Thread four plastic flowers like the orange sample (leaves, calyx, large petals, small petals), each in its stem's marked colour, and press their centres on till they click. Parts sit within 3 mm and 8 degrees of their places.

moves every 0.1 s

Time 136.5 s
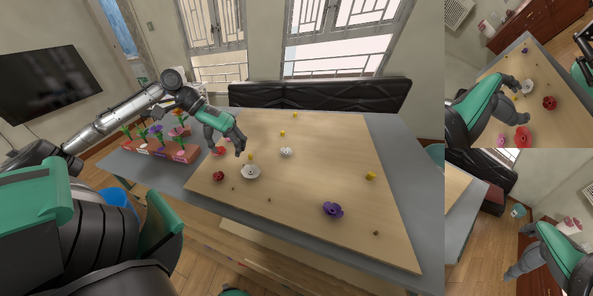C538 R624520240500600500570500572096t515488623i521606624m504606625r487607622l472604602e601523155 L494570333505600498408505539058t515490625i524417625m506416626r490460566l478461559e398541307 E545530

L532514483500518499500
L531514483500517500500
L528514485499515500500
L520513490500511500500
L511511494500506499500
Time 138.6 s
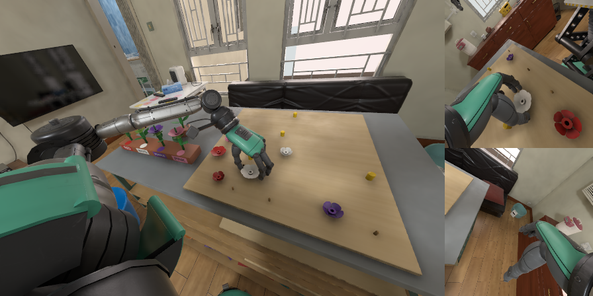C538 R624520240500600500570500572096t515488623i521606624m504606625r487607622l472604602e601523155 L508584326505600497421506561058t515490625i524417625m506416626r490460566l478461559e409535319 E545530

L500501500t500496500i500505500m500505500
Li500505500m500505500
L500500500t500496500i500505500m500505500
Lt500501500i500501500m500502500
Lt500497499m500501499r500500499l501500499
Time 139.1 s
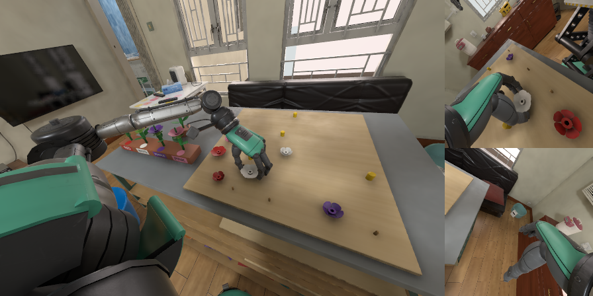C538 R624520240500600500570500572096t515488623i521606624m504606625r487607622l472604602e601523155 L508584326505600497421506561050t515487625i524422626m506422626r490460566l478461559e409535319 E545530

Lr500500497l501500498
L500496500t500495500i500502500m500501500
L500492500m500502500r500500497l500499498
L500487500r500499498
L500485500
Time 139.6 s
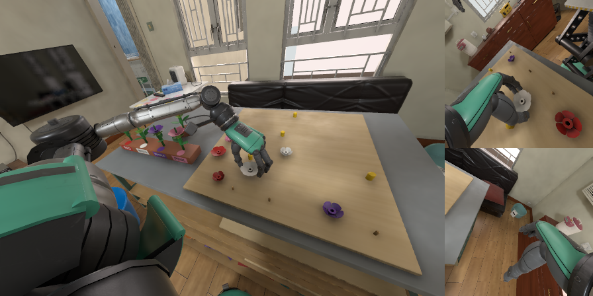C538 R624520240500600500570500572096t515488623i521606624m504606625r487607622l472604602e601523155 L508580326505600497421506561049t515486625i524422626m506422625r490459562l478460556e409535319 E545530

L500489500
hold
hold
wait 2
L493494503500497500500
L484488508500493500500
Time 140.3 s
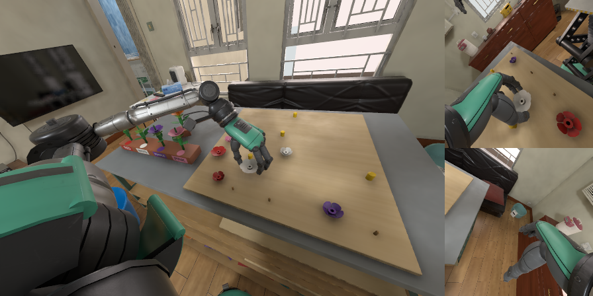C538 R624520240500600500570500572096t515488623i521606624m504606625r487607622l472604602e601523155 L508578326504600496421506561049t515486625i524422626m506422625r490459562l478460556e409535319 E545530

L473483514500489500500
L464481518500485500500e476515474
L459479520500483500500e477520470
L457479521499482500500
L457476522499481500500
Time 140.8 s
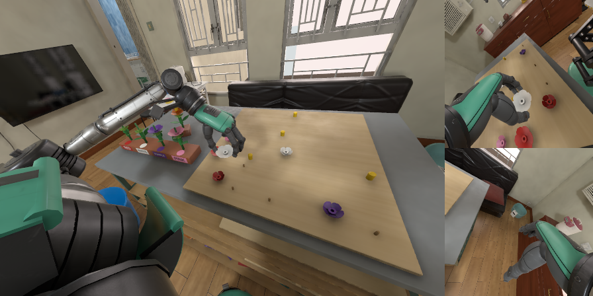C538 R624519240500600500570500572096t515488623i521606624m504606625r487607622l472604602e601523155 L489568336506600498407507537049t515486625i524422626m506422625r490459562l478460556e397543306 E545530

L455479523500481501500
L456477523500481500500
L456477523500481500500e492511482
L455477523500481501500e494508486
L455477523500481501500e497504492
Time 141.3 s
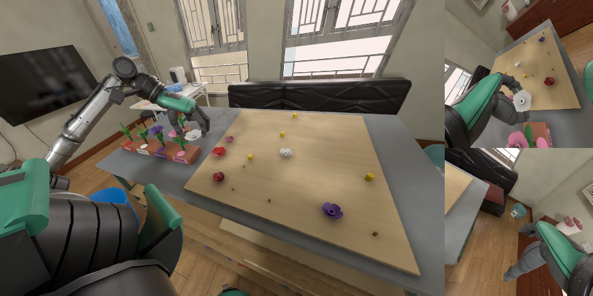C538 R624520241500600500570500572096t515488623i521606624m504606625r487607622l472604602e601523155 L467557348507600500400507504049t515486625i524422626m506422625r490459562l478460556e392549295 E545530

L456480523499481501500
L457483523500481500500
L456490523500481500500
L455495522500481500500e497502492
L456498522500481500500e498502494
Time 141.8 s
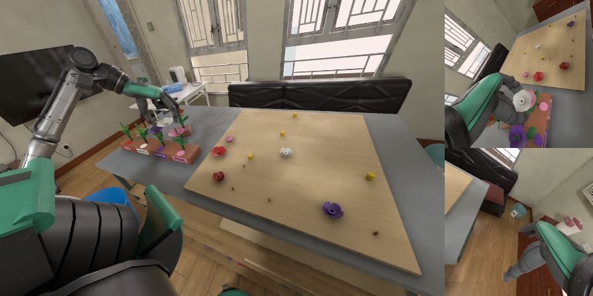C538 R624520240500600500570500572096t515488623i521606624m504606625r487607622l472604602e601523155 L443550360507600501405507470049t515486625i524422626m506422625r490459562l478460556e390549291 E545530

L457500523500481501500e498500495
L457499523500481501500t501496500l501500499e499499498
L456499522500481500500
L456499523500482500500
L457500523500482501500
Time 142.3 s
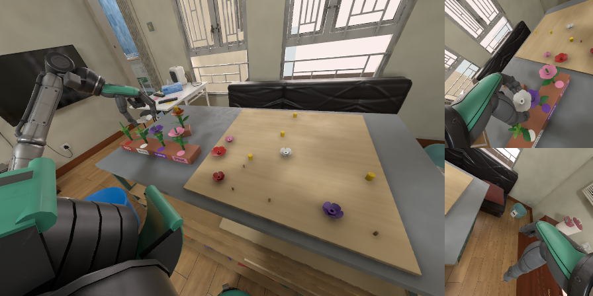C538 R624520240500600500570500572096t515488623i521606624m504606625r487607622l472604602e601523155 L420550372507600502421507440049t515486625i524422626m506422625r490459562l479460556e389549289 E545530

L460500521500482501500
L465501519501484501500
L476504514501489501500
L487507508501494500500
L495506503
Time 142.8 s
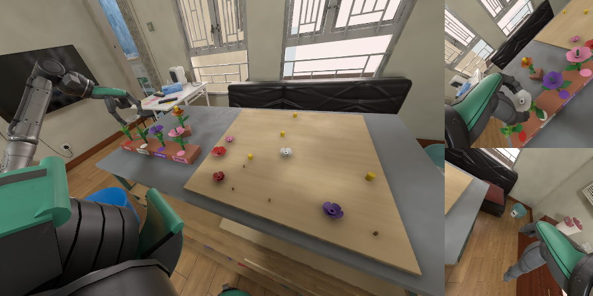C538 R624520240500600500570500572096t515488623i521606624m504606625r487607622l472604602e601523155 L405551380506600504437507423049t516486625i524422626m506422625r490459562l479460556e389547289 E545530

hold
L500500500500500501500
Le501502501
hold
hold
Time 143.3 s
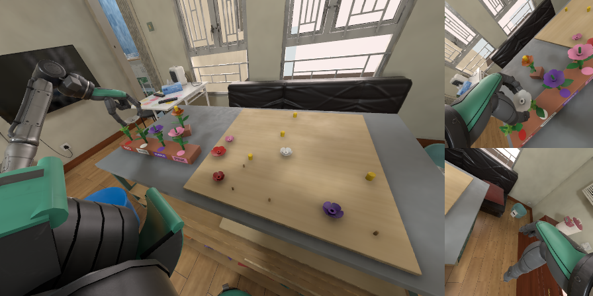C538 R624520240500600500570500572096t515488623i521606624m504606625r487607622l472604602e601523155 L405552380505600504437507422049t516486625i524422626m506422625r490459562l479460556e389547289 E545530

L501500501
L502500502
hold
hold
hold
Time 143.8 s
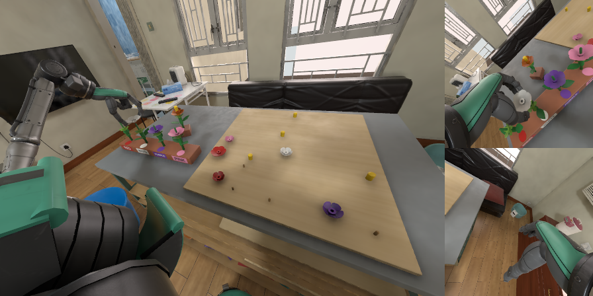C538 R624520240500600500570500572096t515488623i521606624m504606625r487607622l472604602e601523155 L405552381505600504437506422049t516486625i524422626m506422625r490459562l479460556e389547290 E545530

L499502499
L499504499
L499504500
L500504500
L500504500
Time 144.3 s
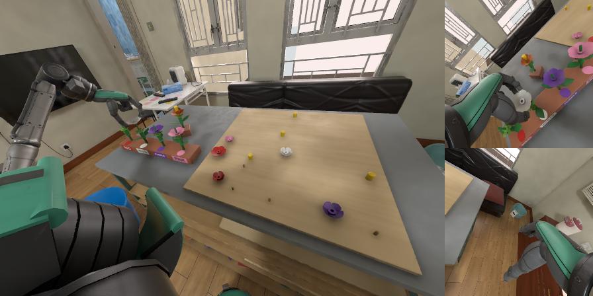C538 R624520240500600500570500572096t515488623i521606624m504606625r487607622l472604602e601523155 L405554380505600504437506422049t516486625i524422626m506422625r490459562l479460556e389547289 E545530

L500504500
L500505500
L500508500
L500511500
L500513500
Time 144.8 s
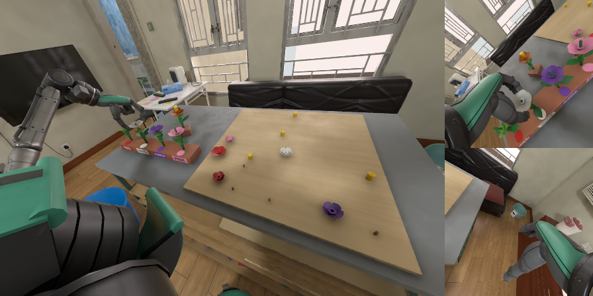C538 R624520240500600500570500572096t515488623i521606624m504606625r487607622l472604602e601523155 L405558381505600504437506422049t516486625i524422626m506422625r490459562l479460556e389548288 E545530

L500511499
L500507500
L500503500
hold
Lt499497499
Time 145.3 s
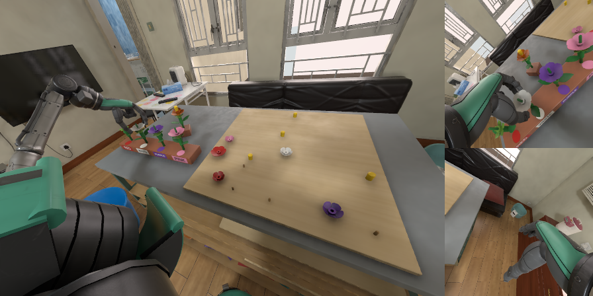C538 R624520240500600500570500572096t515488623i521606624m504606625r487607622l472604602e601523155 L405561381505600504437507422049t516486625i524422626m506422625r490459562l479460556e388549286 E545530

hold
hold
Lt500499500i500501500m500501500
Lt501500501i500499500m500499500
Lt501501501i500498500m500498500
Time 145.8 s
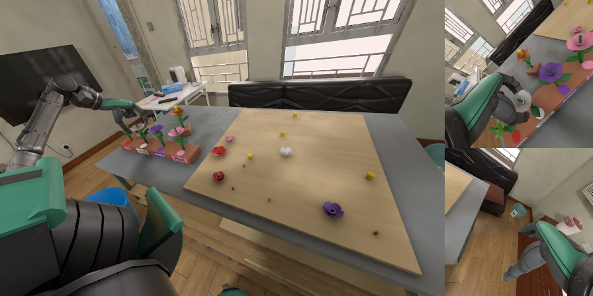C538 R624520240500600500570500572096t515488623i521606624m504606625r487607622l472604602e601523155 L405561381505600504437506422050t515487624i524421626m506422626r490459562l479460556e388549286 E545530

Lt501502500i500497500m500497500
Lt500503500i500497500m500497500
Li500497500m500497500r500500501l500500501
Lt500501500r500500502l500500502
L500498500r500501503
L501491500r500500502l500500502
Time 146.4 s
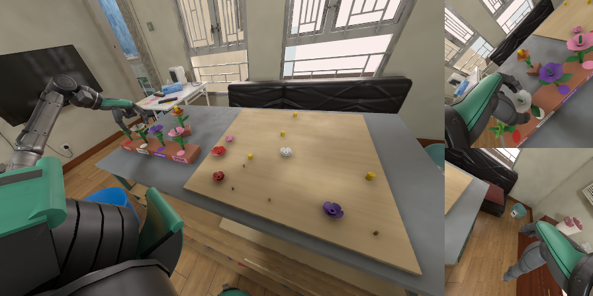C538 R624520240500600500570500572096t515488623i521606624m504606625r487607622l472604602e601523155 L405560381505600504437506422057t515490625i524417626m506417625r490460564l479460557e388549286 E545530

L503484499r500500502
L512482499500502500500e503499508
L524484499500504500500l500501501e503499508
L537486498500506500500e502496507
L547488497500507501500e502495507
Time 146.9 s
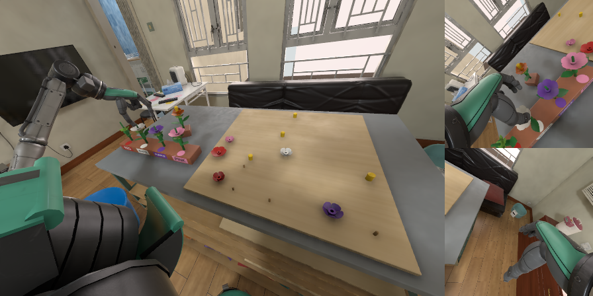C538 R624520240500600500570500572096t515488623i521606624m504606625r487607622l472604602e601523155 L417553380505600504433506426057t515490625i524417626m506417625r490459566l478461559e389548290 E545530

L553488495500508500500e504498510
L554490493500508500500
L554494490500508500500
L553499488500508500500
L553502484500509500500
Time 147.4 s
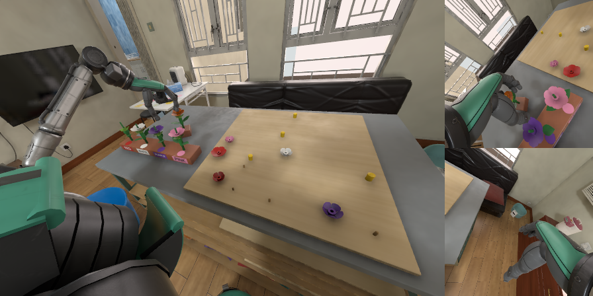C538 R624520241500600500570500572096t515488623i521606624m504606625r487607622l472604602e601523155 L442550376505600503424506436057t515490625i524417626m506417625r490459566l478461559e391546295 E545530

L552504481500509500500e503500506
L550507479501508499500e503502505
L548511477501508499500
L543521477500507500500
L538530477500507500500
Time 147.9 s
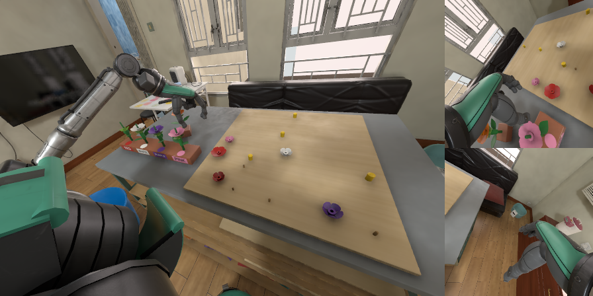C538 R624520240500600500570500572096t515488623i521606624m504606625r487607622l472604602e601523155 L469557363505600503415506448057t515490625i524417626m506417625r490459566l478461559e392545297 E545530

L533537479500506500500
L529539481500505499500e498502495
L524537484500504499500e499502496
L520531487500504500500e500504499
L513521491
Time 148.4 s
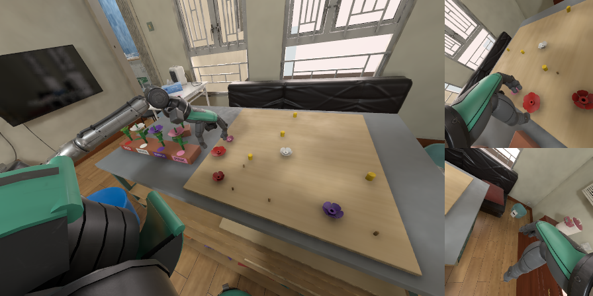C538 R624520240500600500570500572096t515488623i521606624m504606625r487607622l472604602e601523155 L482575355505600503410505456057t515490625i524417626m506417625r490459566l478461559e391546295 E545530

L506515495
L501508498
hold
L500500500
hold
L500500500
L500505501
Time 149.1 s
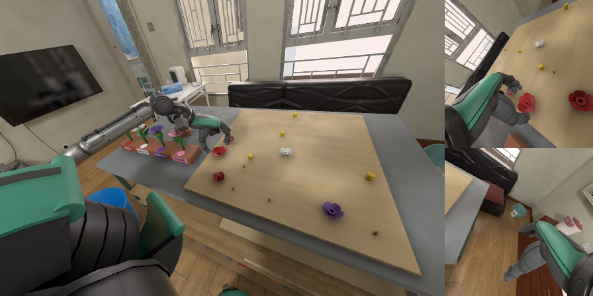C538 R624520240500600500570500572096t515488623i521606624m504606625r487607622l472604602e601523155 L483578354505600503410506456057t515490625i524417626m506417625r490459566l478461559e391546295 E545530

L500510502
L500512501
L500511500
L500509500
L500506500
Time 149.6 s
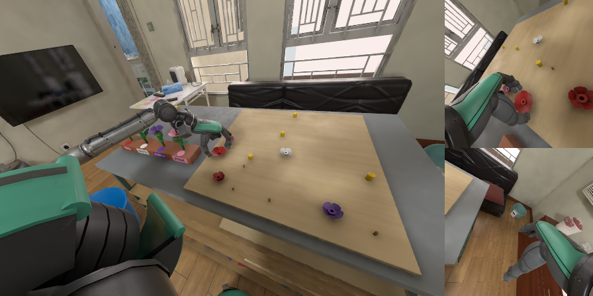C538 R624520240500600500570500572096t515488623i521606624m504606625r487607622l472604602e601523155 L483583354505600503410506456057t515490625i524417626m506417625r490459566l478461559e391545295 E545530

hold
hold
L500500500
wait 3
L499500500t500498500i500502500m500503500
Lt500496500i500505500m500505500
L500500500m500505500
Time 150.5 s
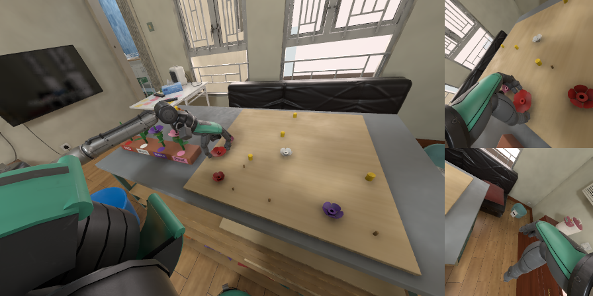C538 R624520240500600500570500572096t515488623i521606624m504606625r487607622l472604602e601523155 L483584354505600503410506456054t515488625i524419626m506420626r490459566l478461559e391545294 E545530

Lt500496500i500505500m500505500
Lt500499500i500501500m500501500
Lt500497499i500501499m500501499r500500499l501500499
Lt500496499r500500498l501499498
L500496500i499502500m500502500r500500497
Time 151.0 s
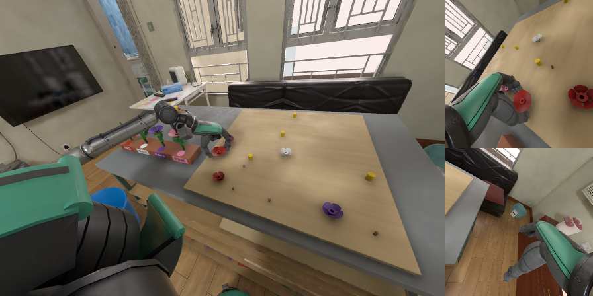C538 R624520240500600500570500572096t515488623i521606624m504606625r487607622l472604602e601523155 L483585354505600503410506456050t515487624i524421625m506422625r490459565l479461558e391545295 E545530

L500492500m500502500l500499498
L500487500r500500498
L500485499l500500499
L500489499
L500496500499500500500
